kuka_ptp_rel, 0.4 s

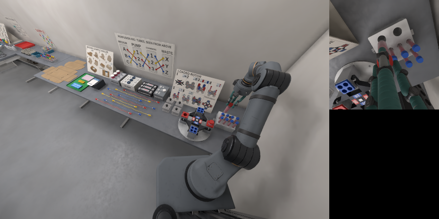R joints 61 -31 45 70 -21 76 -40, 531 -364 996, 1 0 -100, -20 -98 0, 33. Torso joints 805. Base. Camera 15 165 1632, 61 -3 -79, -5 -100 0

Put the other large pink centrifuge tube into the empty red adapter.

PTP_REL {A1 -1.64, A2 -4.68, A3 -10.09, A4 8.16, A5 -0.87, A6 2.43, A7 5.45}
GRIP(29.1)
